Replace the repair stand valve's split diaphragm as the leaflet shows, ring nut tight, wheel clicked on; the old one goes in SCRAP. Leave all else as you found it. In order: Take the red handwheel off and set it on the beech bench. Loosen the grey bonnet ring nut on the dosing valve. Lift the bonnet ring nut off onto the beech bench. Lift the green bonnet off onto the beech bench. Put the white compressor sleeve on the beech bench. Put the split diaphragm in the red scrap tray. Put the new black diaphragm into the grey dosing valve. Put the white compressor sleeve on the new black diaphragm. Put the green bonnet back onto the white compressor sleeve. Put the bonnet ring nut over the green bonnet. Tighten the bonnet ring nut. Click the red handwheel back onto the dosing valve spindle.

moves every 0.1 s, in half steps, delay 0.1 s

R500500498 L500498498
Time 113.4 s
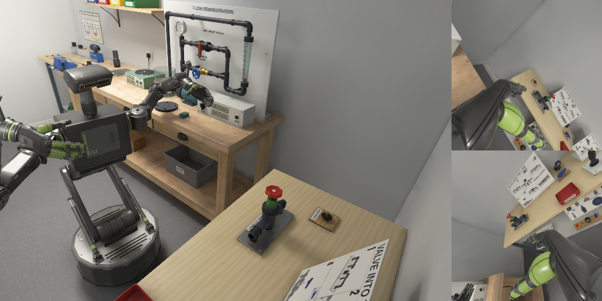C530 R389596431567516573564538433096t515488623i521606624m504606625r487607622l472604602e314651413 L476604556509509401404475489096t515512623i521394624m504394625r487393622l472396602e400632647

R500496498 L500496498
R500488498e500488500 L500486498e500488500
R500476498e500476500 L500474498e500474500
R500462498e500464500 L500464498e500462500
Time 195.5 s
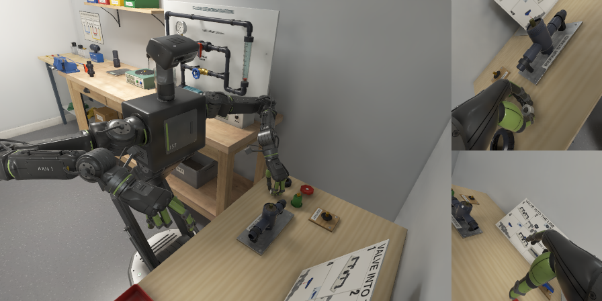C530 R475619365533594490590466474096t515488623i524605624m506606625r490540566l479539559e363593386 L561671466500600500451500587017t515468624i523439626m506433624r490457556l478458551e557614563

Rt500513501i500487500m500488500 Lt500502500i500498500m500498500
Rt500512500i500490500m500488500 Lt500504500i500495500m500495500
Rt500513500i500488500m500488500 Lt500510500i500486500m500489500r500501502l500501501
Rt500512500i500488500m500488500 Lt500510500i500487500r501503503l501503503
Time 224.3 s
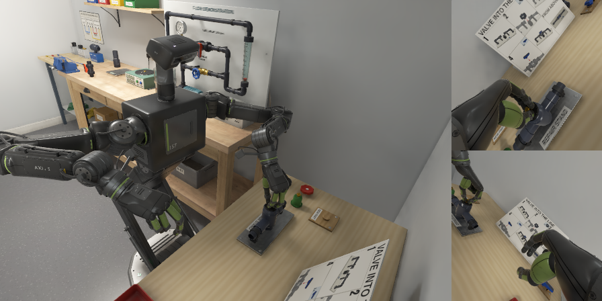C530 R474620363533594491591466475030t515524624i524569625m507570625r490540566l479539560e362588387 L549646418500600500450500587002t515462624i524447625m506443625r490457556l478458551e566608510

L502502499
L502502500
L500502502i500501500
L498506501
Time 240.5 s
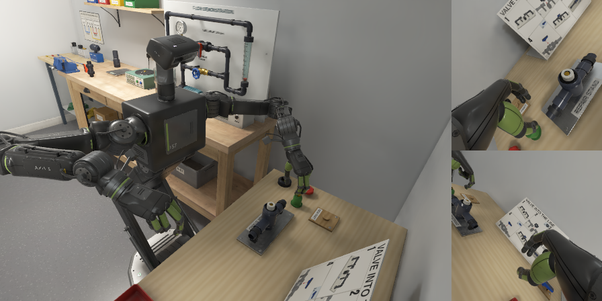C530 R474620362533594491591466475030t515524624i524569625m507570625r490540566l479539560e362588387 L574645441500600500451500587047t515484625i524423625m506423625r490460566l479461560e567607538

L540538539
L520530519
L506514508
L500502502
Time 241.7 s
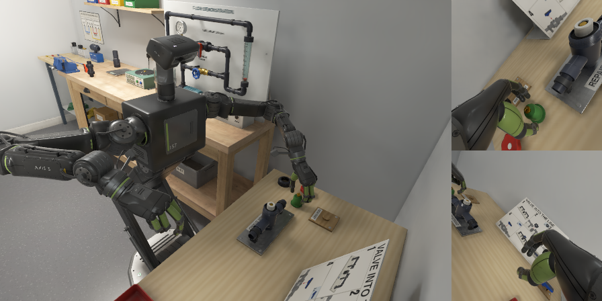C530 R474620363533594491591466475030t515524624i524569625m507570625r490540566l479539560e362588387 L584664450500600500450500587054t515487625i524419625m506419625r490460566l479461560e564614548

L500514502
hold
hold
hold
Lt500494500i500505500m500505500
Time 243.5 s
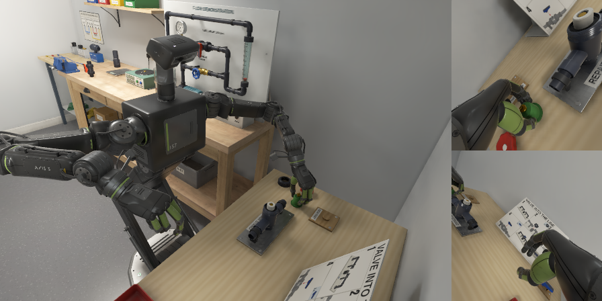C530 R474620363533594491591466475030t515524624i524569625m507570625r490540566l479539560e362588387 L584667450500600500451500587030t515476625i524433626m506431626r490460566l479461559e564615547

L500488502r500500497
L500468502r500500497l501499498
L496446499l500500498
L491428494r500500497l500500498e506470493
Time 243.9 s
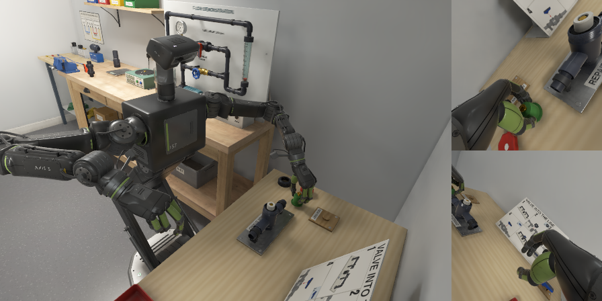C530 R474620363533594491591466475030t515524624i524569625m507570625r490540566l479539560e362588387 L584664450500600500450500587029t515475625i524432626m507431626r490460562l479460556e564614547

L480422482e509468482
L463426468r500500497l500499498e511474464
L449434456e512480452
L444440451e512478445
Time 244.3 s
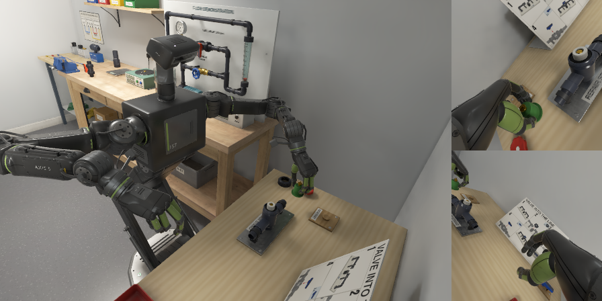C530 R474620363533594491591466475030t515524624i524569625m507570625r490540566l479539560e362588387 L579649446500600500450500587029t515475625i524432626m507431626r490460559l479460554e566609543

L443444448r500499498l500499498e510476436
L443448448e508474436
L440454446
L436464445r499498499
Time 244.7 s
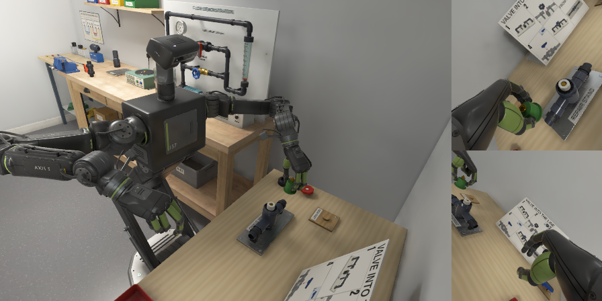C530 R474620362533594491591466475030t515524624i524569625m507570625r490540566l479539560e362588387 L567637434500600500451500587029t515475625i524432626m507431626r491459557l478459552e568603530

L434478442
L438496445
L451512459
L472524479
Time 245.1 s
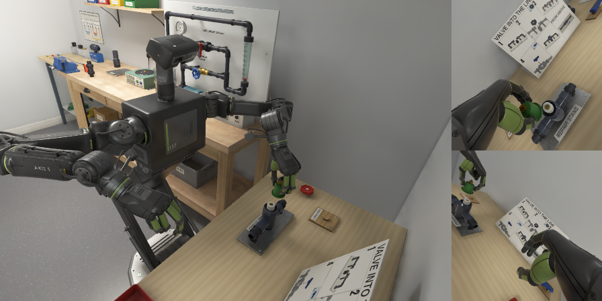C530 R474620362533594491591466475030t515524624i524569625m507570625r490540566l479539560e362588387 L553632421500600500451500587029t515475625i524432626m507431626r490458556l478459551e567600514

L489522493
L498510501
hold
L500498502
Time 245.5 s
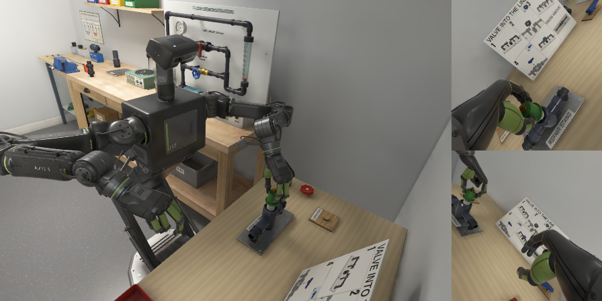C530 R474620362533594491591466475030t515524624i524569625m507570625r490540566l479539560e362588387 L550637418500600500450500587029t515475625i524432626m507431626r490458556l478459551e566602510

hold
L498508501
L496524501e500506500
L495532503
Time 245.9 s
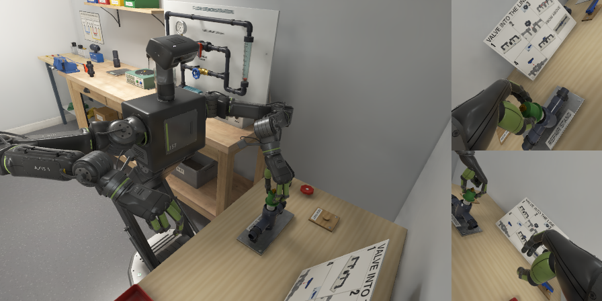C530 R474620362533594491591466475030t515524624i524569625m507570625r490540566l479539560e362588387 L549637418500600500450500587029t515475625i524432626m507431626r490458556l478459551e566603509

L497526503
L499516504
L498506501t500488497i500505498
Lt501487497m499507498
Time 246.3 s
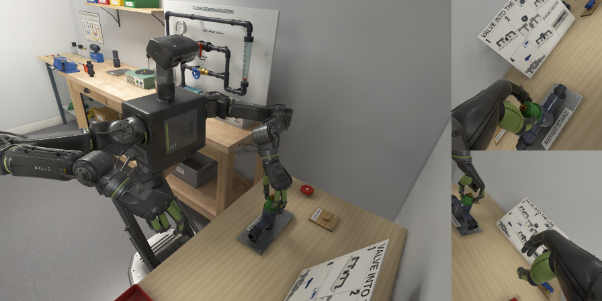C530 R474620362533594491591466475030t515524624i524569625m507570625r490540566l479539560e362588387 L549643418500600500450500587029t515475625i524433626m507431626r490458556l478459551e566605510

Lt501486496i499506498m499508497
Lt502485496
Lt501492499i500503500m500504499
Lt500500501i501500500m501500500
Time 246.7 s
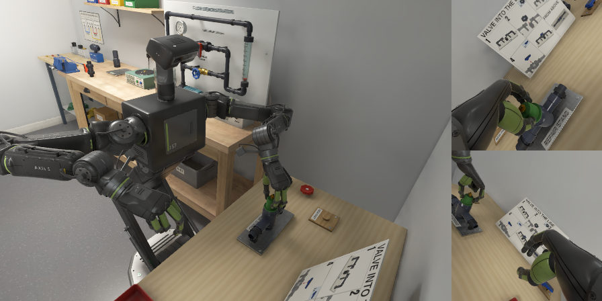C530 R474620362533594491591466475030t515524624i524569625m507570625r490540566l479539560e362588387 L549643418500600500450500587028t514475624i524434625m505432625r490458556l478459551e566605510

Lt500502500i500497500m501497500
Lt500504500i500495500m501495500
Lt501510499i500489500m500490500r500501502l500501502
Lt501516500i500484501m500485500r500503503l500501504
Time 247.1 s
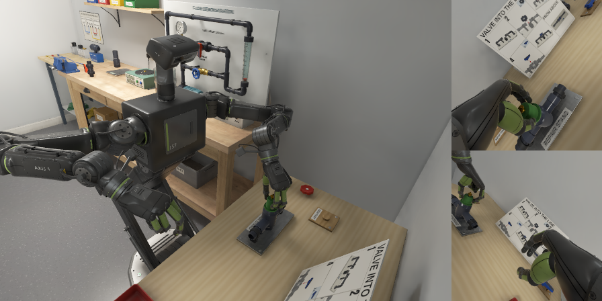C530 R474620362533594491591466475030t515524624i524569625m507570625r490540566l479539560e362588387 L549644417500600500451500587033t513478625i524431625m506429625r490458556l478459551e566605510

L501498504t501512500m500488500r500502506l500501503
Lm500494500r500501504l501501505
Lt501501500r500500503
Lr500500502l501501504
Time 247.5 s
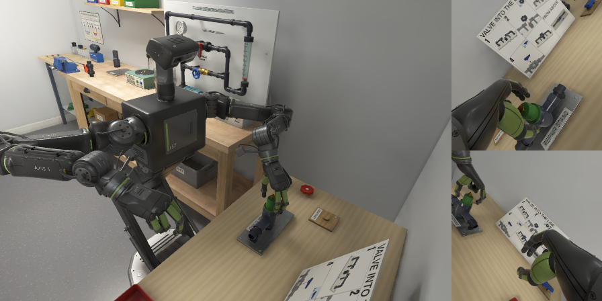C530 R474620362533594491591466475030t515524624i524569625m507570625r490540566l479539560e362588387 L549644418500600500451500587062t514492625i524416626m506415625r490460561l478460555e566605510

L500484502r500500502l500500502
L500462502r500500502
L503440511r500500502l500500501
L511426530r500500502
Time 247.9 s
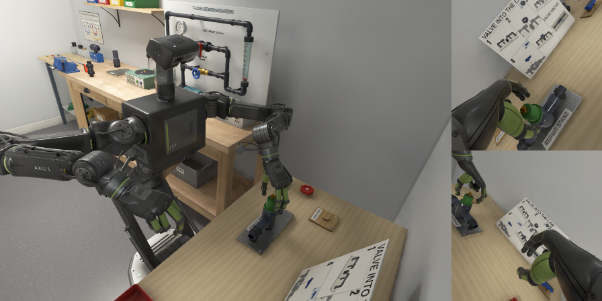C530 R474620362533594491591466475030t515524624i524569625m507570625r490540566l479539560e362588387 L549640417500600500450500587062t515492625i524415626m506415626r490460564l478461559e566604509

L522438553
L535472581
L542504595e507506603
L543524598e500516607
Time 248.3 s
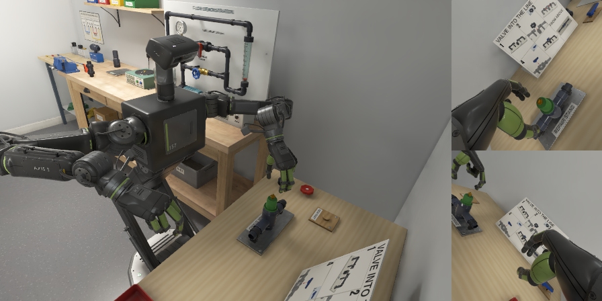C530 R474620362533594491591466475030t515524624i524569625m507570625r490540566l479539560e362588387 L553629428500600500451500587062t515492625i524415626m506415626r490460566l478461560e568599520

L540536595e491520607
L539542592
L537544590
L537544590
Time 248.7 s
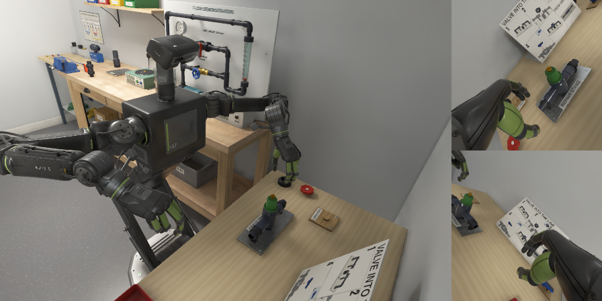C530 R474620363533594491591466475030t515524624i524569625m507570625r490540566l479539560e362588387 L562636449500600500450500587062t515492625i524415626m506415626r490460566l478461560e566603544

L537544590
L539544590
L538546588
L538548586
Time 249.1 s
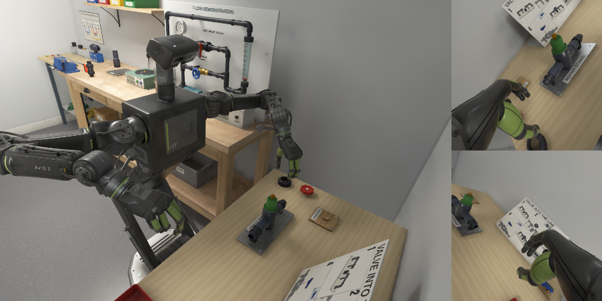C530 R474620363533594491591466475030t515524624i524569625m507570625r490540566l479539560e362588387 L571646468500600500451500587062t515492625i524415626m506415626r490460566l478461560e557606565

L531546572
L521544547
L511532523
L504514509
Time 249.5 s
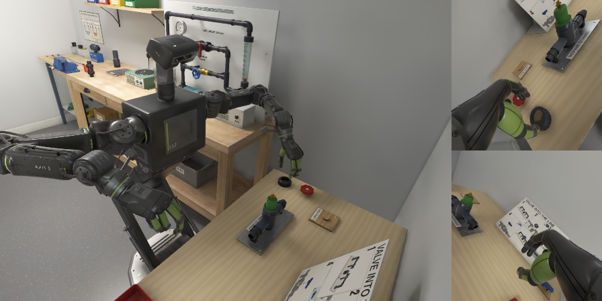C530 R474620363533594491591466475030t515524624i524569625m507570625r490540566l479539560e362588387 L577656483500600500451500587062t515492625i524415626m506415626r490460566l478461560e548605578

L501502502500500500500
hold
hold
hold
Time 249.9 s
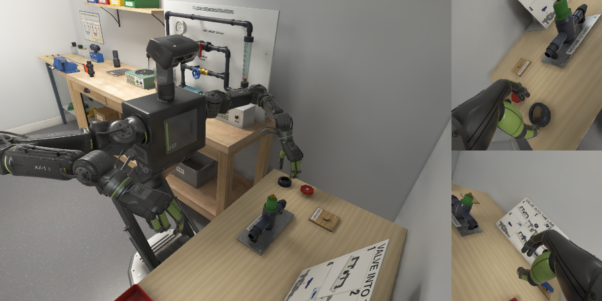C530 R474620363533594491591466475030t515524624i524569625m507570625r490540566l479539560e362588387 L578659484500600500451500587062t515492625i524415626m506415626r490460566l478461560e547605579

hold
L500498498
L501498496
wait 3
L498516501t500507500i500492500m500493500
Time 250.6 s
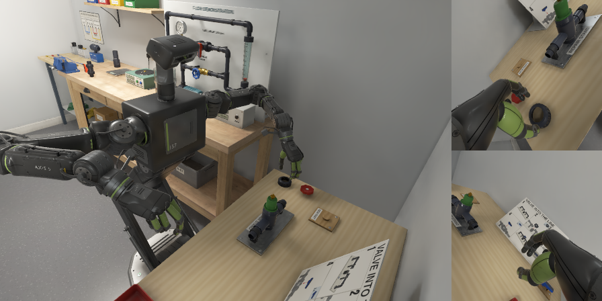C530 R474620363533594491591466475030t515524624i524569625m507570625r490540566l479539560e362588387 L578658484500600500451500587062t515492625i524415626m506415626r490460566l478461560e548605579

L498534501
L498544501
L500546500
L500538500
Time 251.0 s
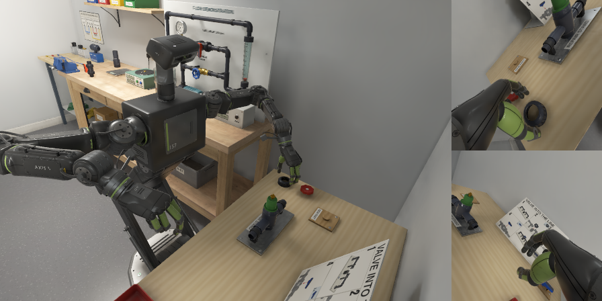C530 R474620363533594491591466475030t515524624i524569625m507570625r490540566l479539560e362588387 L578666484500600500451500587075t515498625i524408626m506408626r490460566l478461560e548606578

L500526500
L500514500
hold
hold
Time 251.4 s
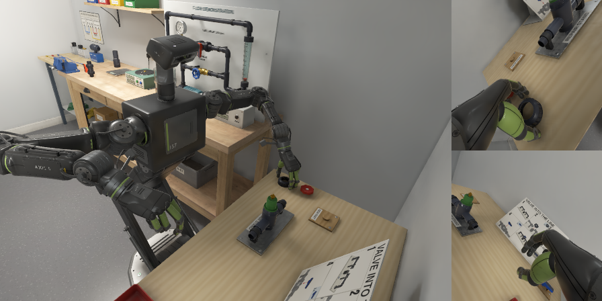C530 R474620363533594491591466475030t515524624i524569625m507570625r490540566l479539560e362588387 L578671484500600500451500587076t515499625i524408626m506408626r490460566l478461560e548608577

hold
Lt500496500i500503500m500505500
hold
Lm500505500
Lt500496500i500503500m500505500
Li500503500m500505500
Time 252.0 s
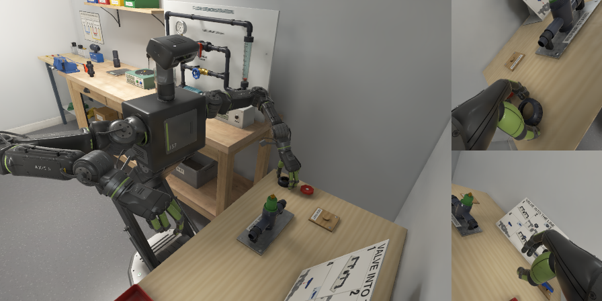C530 R474620363533594491591466475030t515524624i524569625m507570625r490540566l479539560e362588387 L578671484500600500451500587068t515495625i524410626m506413626r490460566l478461560e548608577

Lt500496500i500503500m500505500
Lt500497500i500503500m500505500
Lt500496500i500503500m500505500
Li500504500m500505500
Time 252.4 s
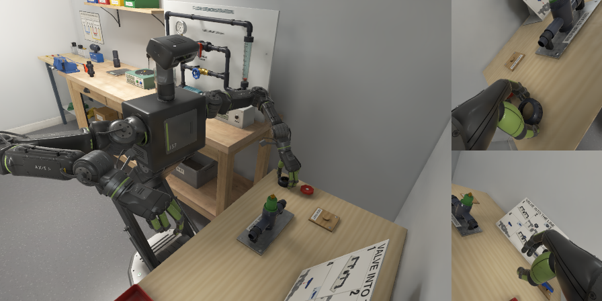C530 R474620363533594491591466475030t515524624i524569625m507570625r490540566l479539560e362588387 L578671484500600500451500587060t515491625i524414626m506419626r490460566l478461560e548608577

Lt500501500m500500499
Li500504500
Li500504500
Li500504500
Li500505500
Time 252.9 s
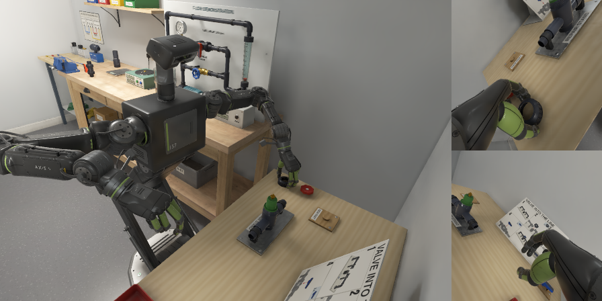C530 R474620363533594491591466475030t515524624i524569625m507570625r490540566l479539560e362588387 L578671484500600500451500587058t515492625i524420626m506419625r490460566l478461560e548608577

Li500506500
Li500506500
Lt500488500i499505499m500505500r500499499l501500499
Lt501475497i499509498m500510498r500500497l501500497
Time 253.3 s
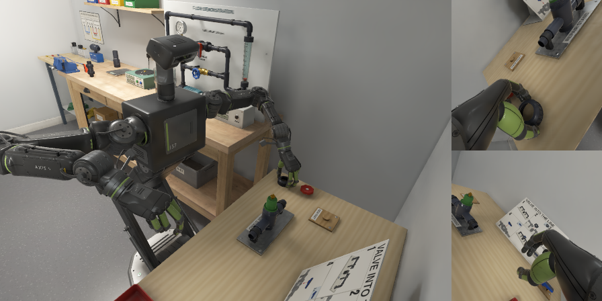C530 R474620363533594491591466475030t515524624i524569625m507570625r490540566l479539560e362588387 L578671484500600500451500587057t515494625i524424626m506419625r490460566l478461560e548608577

Lt503465494i498514497m500514497
Lt503468494i498515497r500500497
L500486502t503467493i498519496m499517496r500500497l501500498
L500464502l501500498
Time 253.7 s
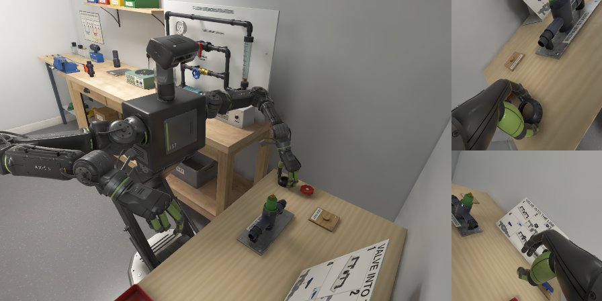C530 R474620363533594491591466475030t515524624i524569625m507570625r490540566l479539560e362588387 L578671484500600500451500587052t515489625i524423626m506421625r490460562l479461557e548608577

L499438496500496500500t502467493r500500497l500500498
L495418488500490500500m500516496l500500498
L485416469500476500500r500499497l500500498
L473428444502454500500e549498438
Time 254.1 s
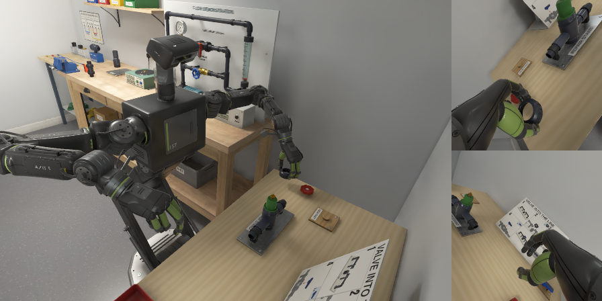C530 R474620363533594491591466475030t515524624i524569625m507570625r490540566l479539560e362588387 L577657482500600500446500584052t515489625i524424626m506422625r490460559l479461554e548606578

L466440421502438500500r500499498l500499498
L466448413500430500500
L465452411500428500500
L462450412500428498500r499499499l500499499e550484317
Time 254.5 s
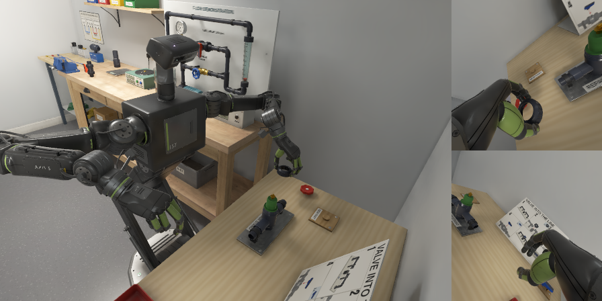C530 R474620363533594491591466475030t515524624i524569625m507570625r490540566l479539560e362588387 L570644466499600500414500551052t515489625i524424626m506422625r490459557l479460552e561607558

Re500500500 L460450412502428499500e528452315
L460452414502428500500e503424325
L460452414502428500500r500498499l500499499e477402337
L460456414502426499500e453386352
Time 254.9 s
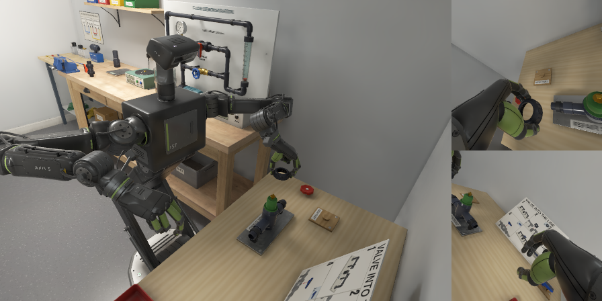C530 R474620362533594491591466475030t515524624i524569625m507570625r490540566l479539560e362588387 L562634446499600500400499499052t515489625i524424626m506422625r490458556l478459551e567597520

L460464412500424498500e431394359
L461474410499424498500e414420365
L463502418498430500500e411454379
L469534434498444500500e422484402
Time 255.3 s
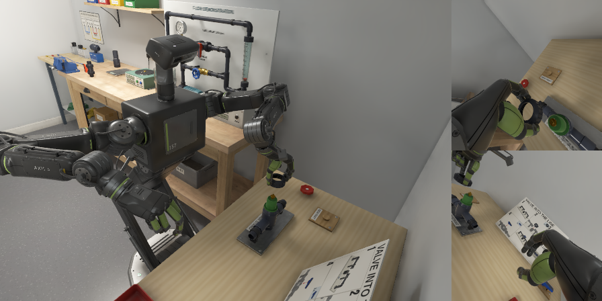C530 R474620362533594491591466475030t515524624i524569625m507570625r490540566l479539560e362588387 L553628426500600501416500446052t515489625i524424626m506422625r490457556l478458551e554576488

L482552458498462500500e447506433
L494550484e478516466
L500534500
L499514504
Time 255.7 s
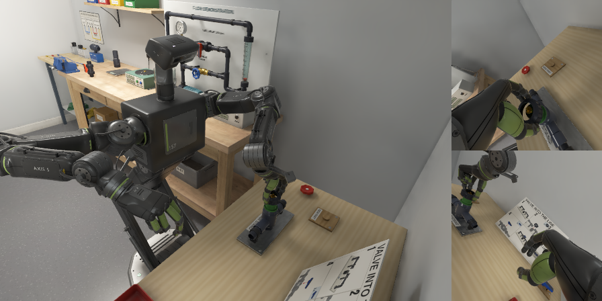C530 R474620362533594491591466475030t515524624i524569625m507570625r490540566l479539560e362588387 L550639418500600500431500428052t515489625i524424626m506422625r490457556l478458551e542576473

L499502504500500500500
hold
hold
L500498502
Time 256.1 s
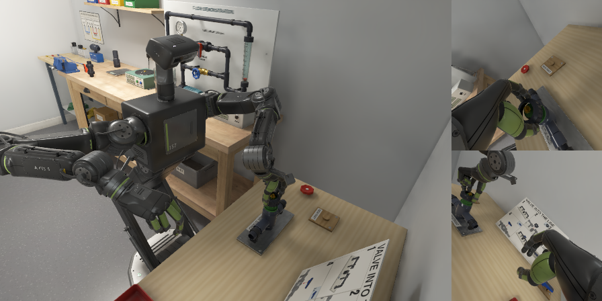C530 R474620362533594491591466475030t515524624i524569625m507570625r490540566l479539560e362588387 L549640418500600500431500428052t515489625i524424626m506422625r490457556l478458551e542577473

hold
L500498506
hold
hold
hold
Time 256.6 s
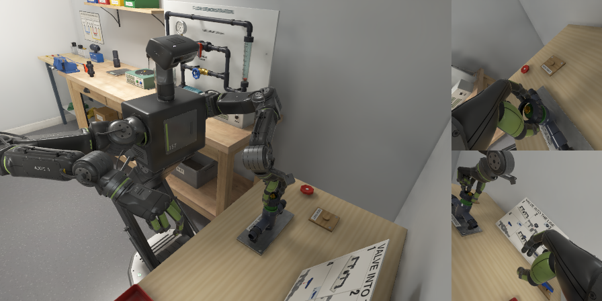C530 R474620362533594491591466475030t515524624i524569625m507570625r490540566l479539560e362588387 L550640418500600500431500428052t515489625i524424626m506422625r490457556l478458551e543577473

L504508501
L506522500
L506530501
L501530502
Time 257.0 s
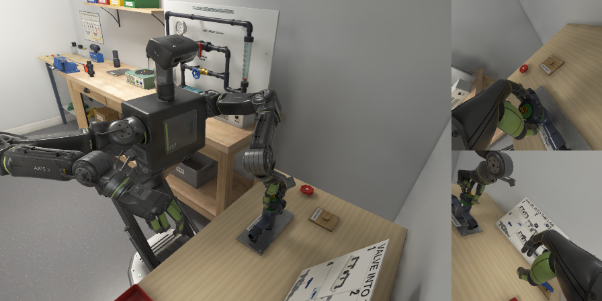C530 R474620362533594491591466475030t515524624i524569625m507570625r490540566l479539560e362588387 L550643418500600500431500428052t515489625i524424626m506422625r490457556l478458551e543578473

L499524504
L499516504
Lt501467493
L500500502
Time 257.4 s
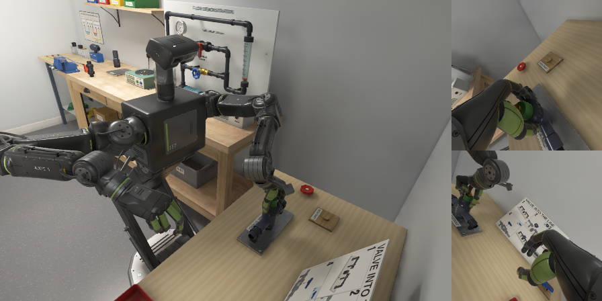C530 R474620362533594491591466475030t515524624i524569625m507570625r490540566l479539560e362588387 L551648418500600501431501428052t515489625i524424626m506422625r490457556l478458551e543581472

hold
hold
L500500500500548500500t501472495i499515497m500513496
L498502500500596500500t500477496i499513497m500512497e528466546
L498502500498616501500t501480497i499512498m500510497
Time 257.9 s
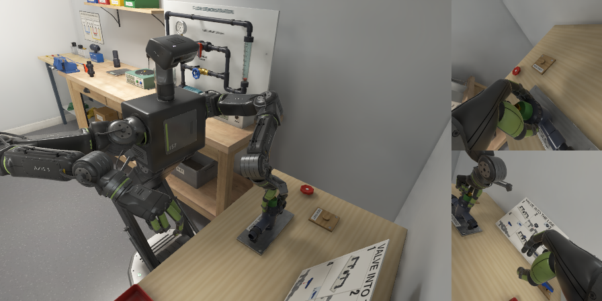C530 R474620362533594491591466475030t515524624i524569625m507570625r490540566l479539560e362588387 L551648418500600501416500446052t514489624i524424626m506421625r490457556l478458551e545580474

L496502499500618502500t502482498i499510498m500509498e542474572
L496502499500618500500t502482499i499509499
L494502500500618500500t502484499m500508499e544496585
L494502500500616502500i499508499m500507499
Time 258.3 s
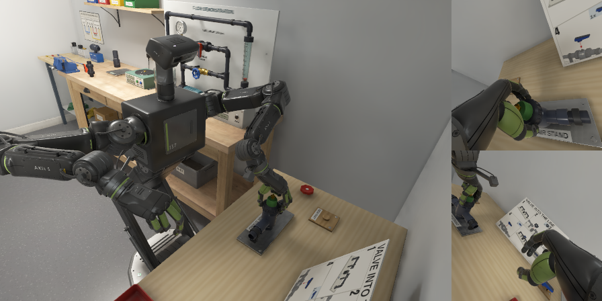C530 R474620363533594491591466475030t515524624i524569625m507570625r490540566l479539560e362588387 L550648417500600500405500530053t514491624i524424625m506422625r490457556l478458551e553575489

L493502502500614502500t502485499e538514588
L493502502500602502500e524506570
L495502505498586501500
L495502505498578501500t502486499i499507499m500506499e514514541
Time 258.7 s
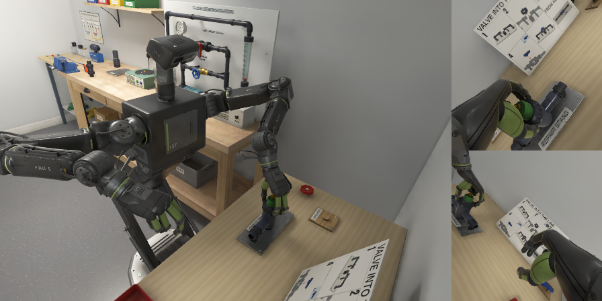C530 R474620363533594491591466475030t515524624i524569625m507570625r490540566l479539560e362588387 L549648417500600501454499589053t514491624i524424626m506422625r490457556l478458551e561576507

L495502505500574502500
L497502505500568502500
L497502505498566501500e512538509
L497500505500566500500
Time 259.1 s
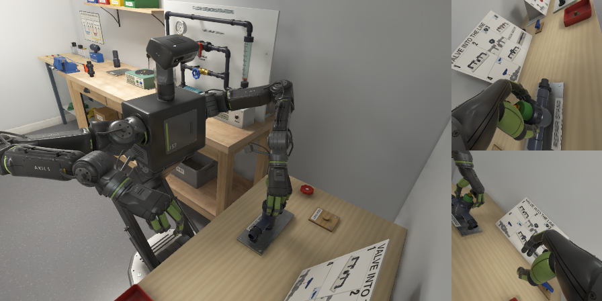C530 R474620362533594491591466475030t515524624i524569625m507570625r490540566l479539560e362588387 L549648417500600500506500600053t515491624i524424625m506422625r490457556l478458551e564580513

L497500505500570500500
L497500505500576502500
L499500506500582502500
L499500506500594502500e490542440
